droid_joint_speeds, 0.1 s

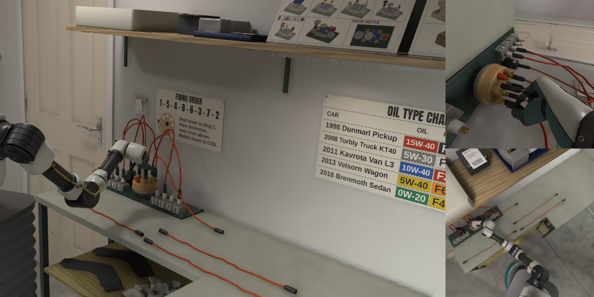R joints 43 11 76 25 -53 -84, 734 -320 945, 72 -44 -54, 52 86 0, 4, tips 17 32 125, 16 57 126, 7 45 62, -10 43 55, -22 42 50. Torso joints 316. Base. Camera -1237 -1083 1595, 94 21 -25, 24 -97 6

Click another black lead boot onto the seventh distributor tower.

[0.08, -0.01, -0.07, -0.05, -0.21, 0.05, 1.00, 0.000, 0.000, 0.000, 0.000, 0.000, 0.000, 0.000, 0.000, 0.000, 0.000, 0.000, 0.000, 0.000, 0.000, 0.000, 0.000, 0.000, 0.000, 0.00]
